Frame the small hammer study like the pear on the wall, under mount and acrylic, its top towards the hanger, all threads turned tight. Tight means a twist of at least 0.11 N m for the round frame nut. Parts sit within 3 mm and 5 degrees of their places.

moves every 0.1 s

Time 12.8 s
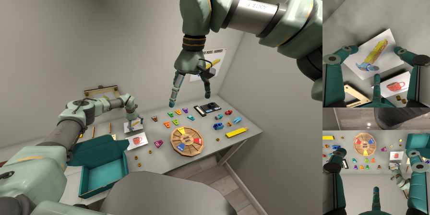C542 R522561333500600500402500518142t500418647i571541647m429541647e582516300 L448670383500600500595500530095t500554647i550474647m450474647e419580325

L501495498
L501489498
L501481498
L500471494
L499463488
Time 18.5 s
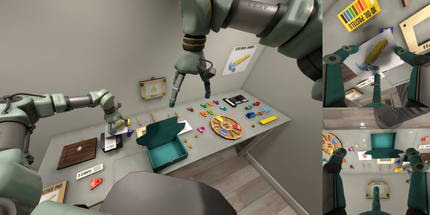C543 R523554333500600500402500518142t500418647i571541647m429541647e584509298 L427639358500600500595500530095t500555647i550475647m450475647e384556307

L437498469
L437498469500499500500
L437498469
L437498468
L437498468500499500500
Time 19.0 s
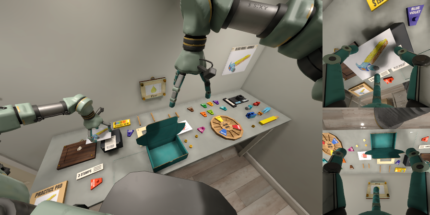C542 R522557332500600500402500518142t500418647i571541647m429541647e583513298 L402642345500600500595500532095t500555647i550475647m450475647e370558287

L437498468
L438500469500498501500
L438503469
L440509470
L448519474
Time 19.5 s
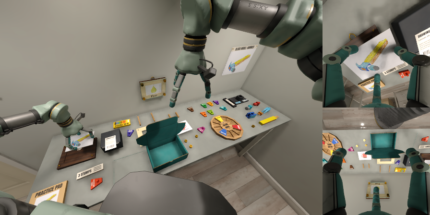C542 R523557332500600500402500518142t500418647i571541647m429541647e583513298 L379643334500600500594500533095t500555647i550475647m450475647e362557270

L459530479500499500500
L474536486
L487537493
L495532497
L499525498
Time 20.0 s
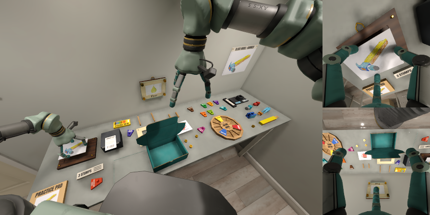C542 R523557332500600500402500518142t500418647i571541647m429541647e583513298 L368656329500600500594500534095t500555647i550475647m450475647e362559269

L500515498
hold
hold
hold
L501498499
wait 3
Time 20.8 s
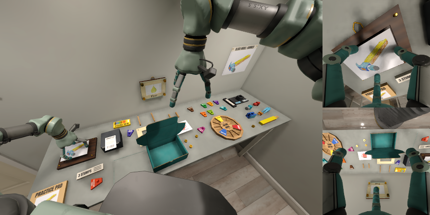C542 R523557332500600500402500518142t500418647i571541647m429541647e583513298 L368660329500600500594500534095t500555647i550475647m450475647e362560271

L502499500
L502500500
L503502500
L503503500
L504504500
L504504501
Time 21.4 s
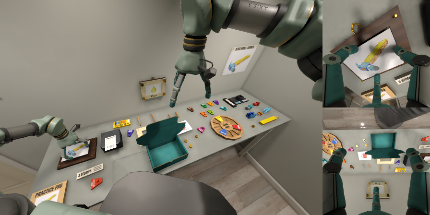C542 R523557332500600500402500518142t500418647i571541647m429541647e583513298 L369661329500600500594500534095t500555647i550475647m450475647e363561272

L504505501
L503505500
L503506500
L502506499
L501506499
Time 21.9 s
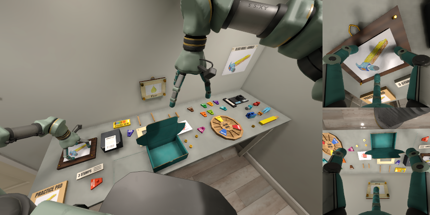C542 R523557332500600500402500518142t500418647i571541647m429541647e583513298 L370664330500600500594500534095t500555647i550475647m450475647e364562273

L501505498
L501503499
L501502499
L501501499
L501498499
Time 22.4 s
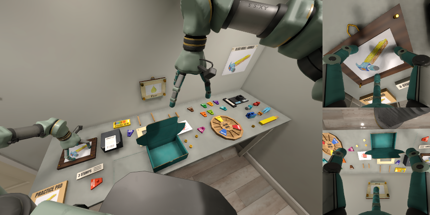C542 R523557332500600500402500518142t500418647i571541647m429541647e583513298 L370666330500600500594500534095t500555647i550475647m450475646e364563274

hold
hold
hold
hold
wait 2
Lt500499500i489503500m511503500
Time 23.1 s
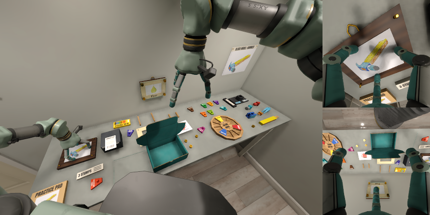C542 R523557332500600500402500518142t500418647i571541647m429541647e583513298 L370666330500600500594500534095t500555647i550475647m450475647e364563274

Lt500505500i498498501m503498501
Lt500509499i505494500m495494500
Lt500510499i507493500m494493500
Li507493499m492493499
Li504497500m496497500
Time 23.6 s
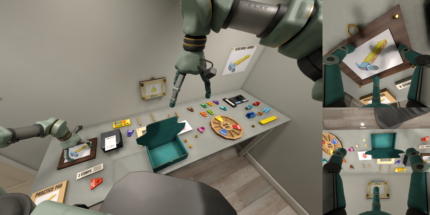C542 R523557332500600500402500518142t500418647i571541647m429541647e583513298 L370666330500600500594500534113t500565646i556468647m444468647e364563274

Li501499500
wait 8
L501497499
L501495499
L501493499
L501489499
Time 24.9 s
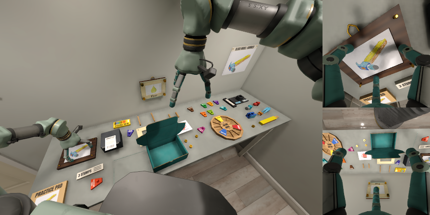C542 R523557332500600500402500518142t500418647i571541647m429541647e583513298 L370665330500600500594500534115t500565646i557467647m443467647e364562274

L501486499
L501483498
L500483498
L500484498
L501487499
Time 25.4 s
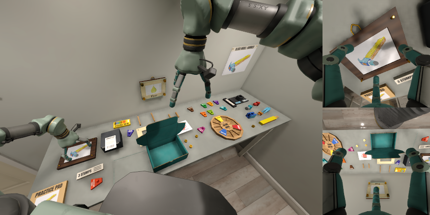C542 R523557332500600500402500518142t500418647i571541647m429541647e583513298 L370661329500600500594500534115t500565646i557467647m443467647e363561271

L501490499
L501494499
hold
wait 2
Lt500502501i501499500m499499500
Lt500507502i506497501m495497501
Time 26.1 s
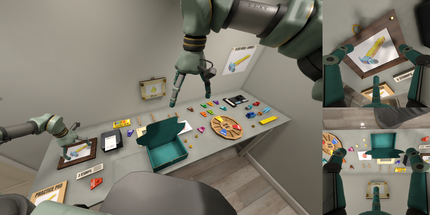C542 R523557332500600500402500518142t500418647i571541647m429541647e583513298 L370658330500600500594500534116t500566647i557467647m443467647e362560271

Lt500509501i511494500m489494500
Lt500512500i512493500m488493500
Li509495499m491495499
Lt500507499
Lt500504499
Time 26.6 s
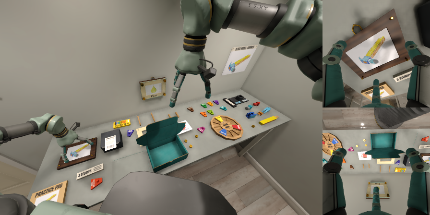C542 R523557332500600500402500518142t500418647i571541647m429541647e583513298 L370658330500600500594500534142t500580647i571459646m430459647e362560271

hold
Lt500497500i497502500m502501500
L501493499500498500500t500487500i490506500m509505500
L502487499500496500500i489506500m510506500
L504477500500493500500t500490500i490506500m510506500
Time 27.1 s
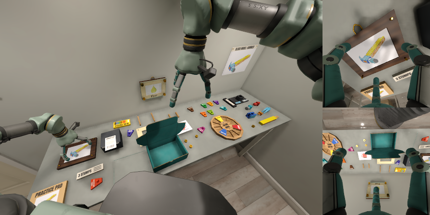C542 R523557332500600500402500518142t500418647i571541647m429541647e583513298 L370657329500600500593500536125t500570647i561465647m439464647e362560270

L508469501500490500500t500494500i490506500m509505500
L517464505500485500500t500495500i490506500m510506500
L527462510500481500500t500495500i490506500m510506500
L539467515500478500500t500494500i490506500m509505500
L550475520500477500500t500493500i490506500m510506500
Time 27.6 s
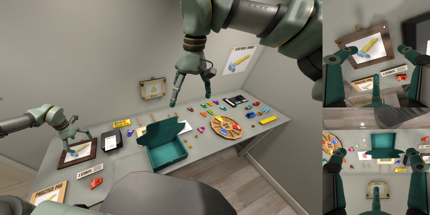C542 R523557332500600500402500518142t500418647i571541647m429541647e583513298 L378645333500600500584500555098t500562647i547473647m452472647e362558269

L558484523500477500500t500492500i490506500m510506500
L563491525500477500500t500492500i490506496m510506498
L565495526500478500500t500491500i490506492m510506494
L566497526500478500500t500491500i489506488m510506490e525504548
L566498525500478500500t500492500i496502494m509505488
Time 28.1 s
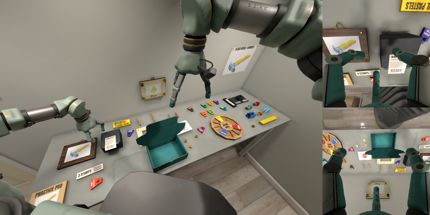C542 R523557332500600500402500518142t500418647i571541647m429541647e583513298 L401642343500600500565500576065t500549647i531482638m468482640e367559282

L566498526500478500500t500489493i496502494m504502494
L566498525500478500500t500488490m503501496
L566498526500478500500t500488488i498501497
L566498525500478500500t500492496i497502498m504502497
L566498525501478500500t500502502i500500499m500500499
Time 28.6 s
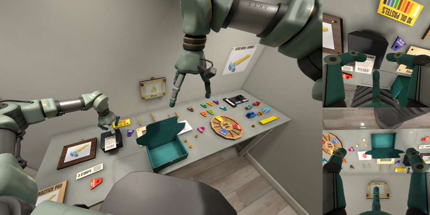C543 R520559333500600500402500518142t500418647i571541647m429541647e581515299 L423644354500600500541500591048t500533636i527484633m473484633e377563301

L566498525501478500500t500500499
L566498526501478500500t500499498i499500500m500501500
L566498526500478500500t500497495i501500500m499500500
L566498526500478500500t500499498
L566499525500478500500i501500500
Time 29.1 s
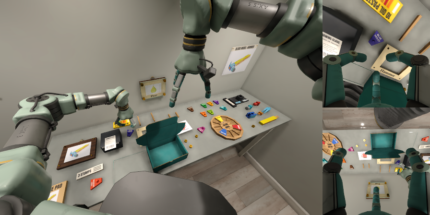C542 R522558334500600500401500517142t500418647i571541647m429541647e582513301 L448643366500600500513500599049t500533634i528484633m472484633e396565317

L566499525501478500500t500500499
L565502525501478500500
L564505524501478499500
L556515521500477499500
L546525517500478499500
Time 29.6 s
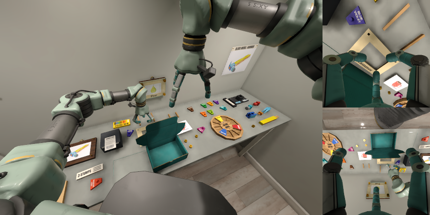C542 R521558334500600500402500517142t500418647i571541647m429541647e582513301 L469644374500600500487500599049t500532633i528484633m472484633e418570328

L530534511500480500500
L517537505501484500500
L507533501501488500500
L502526499501492500500
L500517499501495500500
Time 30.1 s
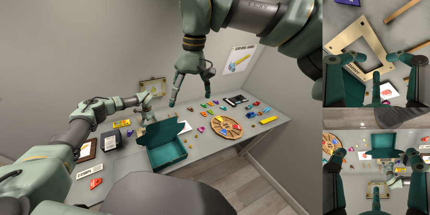C542 R521558334500600500401500517142t500418647i571541647m429541647e581513301 L476658377500600500466500594049t500532633i528484633m472484633e428579328

hold
hold
hold
L501499498500500500500
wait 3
L500499499
L500501499
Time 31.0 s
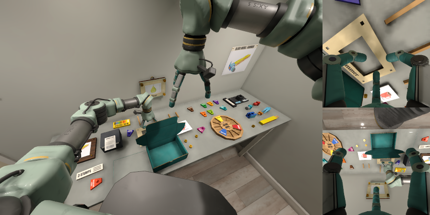C542 R521558334500600500402500517142t500418647i571541647m429541647e582513301 L476660377500600500465500594049t500532633i528484633m472484633e429580328

L500502499
L500503499
L500504499
L500505499
L501506499
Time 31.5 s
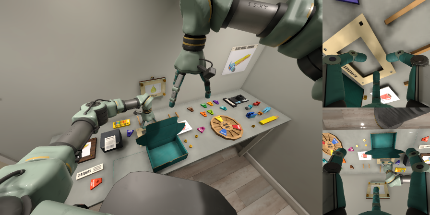C542 R521558334500600500402500517142t500418647i571541647m429541647e581513301 L476662378500600500465500594049t500532633i528484633m472484633e430581328

L501506499
L501506499
L500506499
L500506499
L500507499
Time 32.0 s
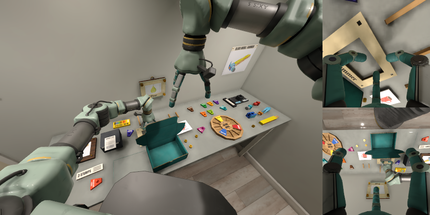C542 R521558334500600500401500517142t500418647i571541647m429541647e581513301 L476665378500600500465500594049t500532633i528484633m472484633e431583328

L500507499
L500507499
L500506498
L500506498
L501506498
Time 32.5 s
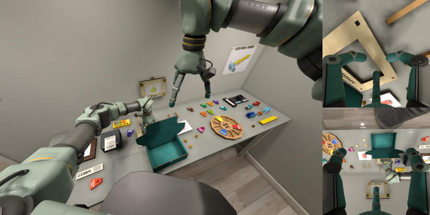C542 R521558334500600500401500517142t500418647i571541647m429541647e581513301 L476668378500600500465500594049t500532633i528484633m472484633e432585327

L501506499
L501506499
L500505499
L500504498
L500503498
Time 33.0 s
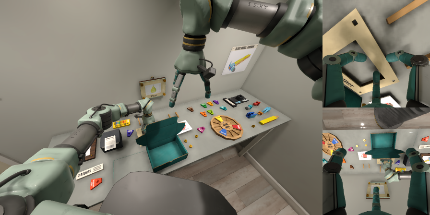C542 R521558334500600500401500517142t500418647i571541647m429541647e581513301 L476670378500600500465500594049t500532633i528484633m472484633e433586327

hold
hold
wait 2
Lt500494500i494503500m506503500
Lt500488500i489506500m511506500
hold
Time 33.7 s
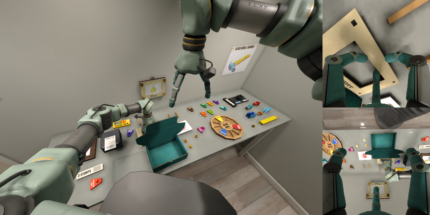C542 R521558334500600500401500517142t500418647i571541647m429541647e581513301 L476671378500600500465500594044t500530633i526485633m474485633e433587327

Lt500500499i496502499m504502499
Lt500499497i496504497m504504497
Lt500497496i495505496m505505496
Lt500495497i494505496m506505496
Lt500494497i494505497m506505497
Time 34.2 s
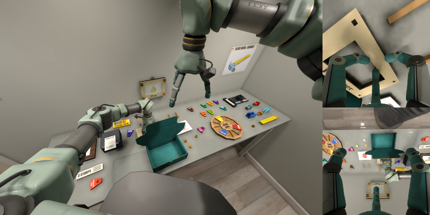C542 R521558334500600500402500517142t500418647i571541647m429541647e581513301 L476671378500600500465500594035t500529633i520487632m480487632e433587327

hold
hold
hold
L500496498
L500493499
L500488499
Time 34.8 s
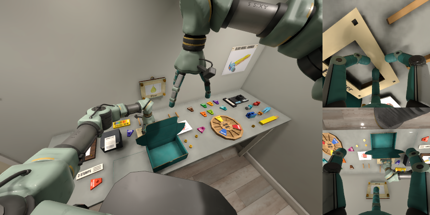C542 R521558334500600500401500517142t500418647i571541647m429541647e581513301 L476671378500600500465500594034t500530634i519487632m481488632e433587327

L500484499
L500481498
L500479498
L500480498
L500483498
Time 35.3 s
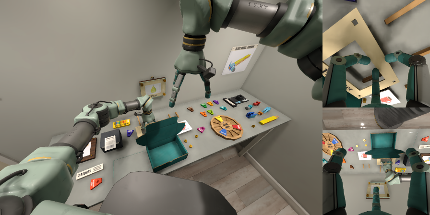C542 R521558334500600500401500517142t500418647i571541647m429541647e582513301 L476664378500600500465500594034t500530634i519487632m481488632e431583328

L500489498
hold
hold
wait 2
L500491499
L498484500
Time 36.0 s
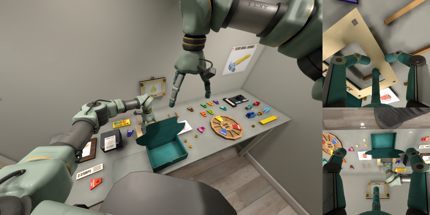C542 R521558334500600500402500517142t500418647i571541647m429541647e581513301 L476662378500600500465500594034t500530634i519487632m481488632e430582328

L496473502
L494464503
L488454503
L480447502
L466449496
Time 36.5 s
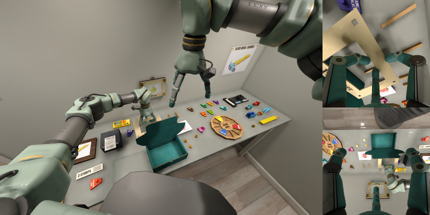C542 R521558334500600500401500517142t500418647i571541647m429541647e581513301 L473650379500600500465500594034t500530634i519487632m481488632e425574329

L454457490
L443471483
L437484479
L433492476
L432497474
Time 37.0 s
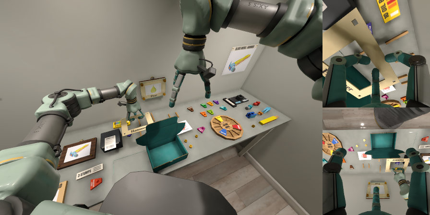C542 R521558334500600500401500517142t500418647i571541647m429541647e582513301 L453639375500600501465499594034t500530634i519487632m481488632e406566323

L432499474
L433499474500500501500
L433499474
L433499474
L432499474
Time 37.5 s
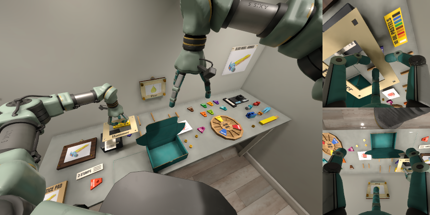C542 R521558334500600500402500517142t500418647i571541647m429541647e582513301 L431639366500600501465499594034t500530634i519487632m481488632e386564310

L432499474501501500500
L432499474
L432499474
L432499473
L432499474500500501500
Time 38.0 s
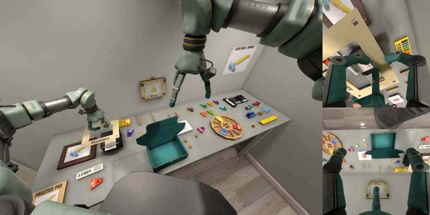C543 R520559333500600500402500518142t500418647i571541647m429541647e581515299 L404641356500600502466498594034t500530634i519487632m481488632e371564293

L432499474
L432499475
L433500474
L433503474501500501500
L437512475
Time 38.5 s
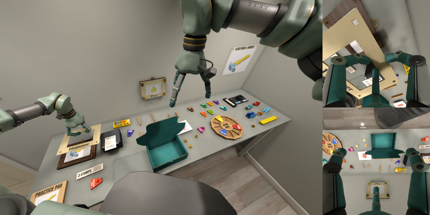C543 R521559333500600500402500518142t500418647i571541647m429541647e581515299 L376641346499600502466498594034t500530634i519487632m481488632e363562279

L443523477
L456538482501500501500
L470547487
L484550492502500501500
L492546494
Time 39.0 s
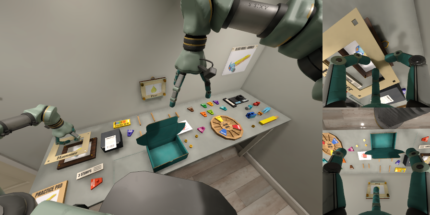C543 R521559333500600500402500518142t500418647i571541647m429541647e581515299 L360653341499600503466497594034t500530634i519487632m481488632e361564275

L497536496e507512514
L498526497
L500515498
L500507498
hold
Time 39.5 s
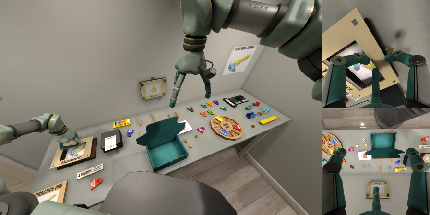C542 R523557332500600500402500518142t500418647i571541647m429541647e583513298 L360663338498600504466496594034t500530634i519487632m481488632e365565276

hold
hold
hold
L503498501
L504499502
L506499504
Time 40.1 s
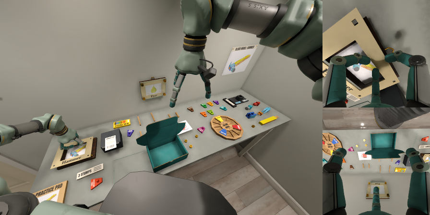C542 R523557332500600500402500518142t500418647i571541647m429541647e583513298 L361664338498600504466496594034t500530634i519487632m481488632e365565277

L507500505
L507500505
L507500505
hold
hold
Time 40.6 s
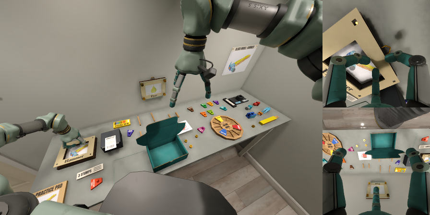C542 R523557332500600500402500518142t500418647i571541647m429541647e583513298 L363665340498600504466496594034t500530634i519487632m481488632e366566279

hold
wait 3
L501499498
L501501498
L501502498
L501504498
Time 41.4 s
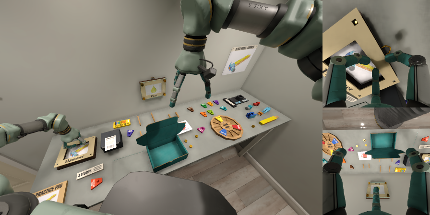C542 R523557332500600500402500518142t500418647i571541647m429541647e583513298 L363665340498600504466496594034t500530634i519487632m481488632e367567279

L500504499
L500505499
L500505499
L501506499
L501506499
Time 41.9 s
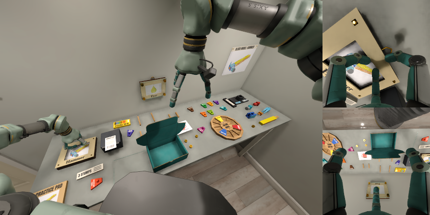C542 R523557332500600500402500518142t500418647i571541647m429541647e583513298 L363668340498600504466496594034t500530634i519487632m481488632e367568280

L501505499
L501504499
hold
L502501498
hold
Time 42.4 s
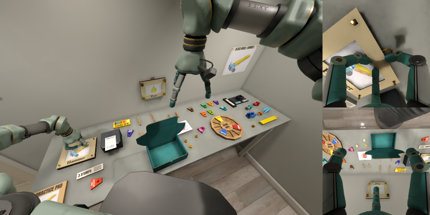C542 R523557332500600500402500518142t500418647i571541647m429541647e583513298 L363670341498600504466495594034t500530633i519487632m481487632e368569280

L501498499
hold
hold
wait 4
L501498498t500494498i497503498m503503498
Lt500498499i503500500m497500500
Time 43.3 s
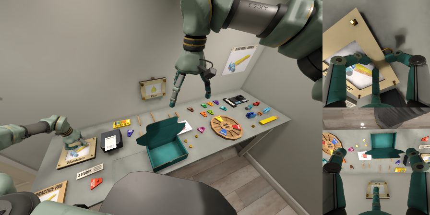C542 R523557332500600500402500518142t500418647i571541647m429541647e583513298 L363670341498600504466495594034t500530633i519487632m481487632e368569281

Lt500502500i508497501m492497501
Lt500503500i510496501m490496501
Lt500504501i510496502m490496502
Li508497502m491497502
Lt500501500i506497501m493497501
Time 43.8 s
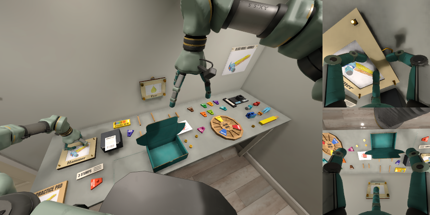C542 R523557332500600500402500518142t500418647i571541647m429541647e583513298 L363669340498600504466496594048t500533634i528484633m472484633e368569280

Li505498501m495498501
Li504498501
hold
Lm498499502
Li501500502m499499502
L501498499m500500502
L501495499i500500502
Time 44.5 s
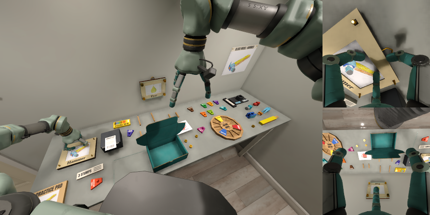C542 R523557332500600500402500518142t500418647i571541647m429541647e583513298 L363669341498600504466496594053t500533633i531483634m469483634e367569280

L501492499m500500501
L501487499i499500501m501500501
L501484499i498501499m502501499
L501482498
L501483498i498501499
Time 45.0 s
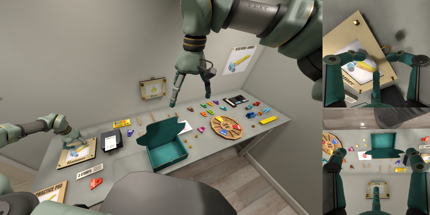C542 R523557332500600500402500518142t500418647i571541647m429541647e583513298 L363666340498600504466496594052t500533633i530483635m470483635e367567279

L501486499
L501490499
L501494499
hold
hold
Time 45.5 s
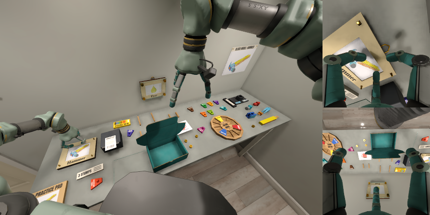C542 R523557332500600500402500518142t500418647i571541647m429541647e583513298 L363662340498600504466496594050t500533633i529484634m471483634e366565278

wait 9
Rt500501500i499500500m501500500 L501497499i499500499m501500499
R500501497500499500500t500509500i492496500m508496500 L503490498500502500500t500499501i498501499m502501499
R499504496501497500500t500512500i490494500m510494500 L506483498500504500500t500497500i495503498m506503498
R498507495501495500500t500511500i491494500m509494500 L514478497500510500500t500499500i499500500m501501500
R497510494502493501500t500508499i491495499m509495499 L523476496500517500500t500498499i497502499m503502499
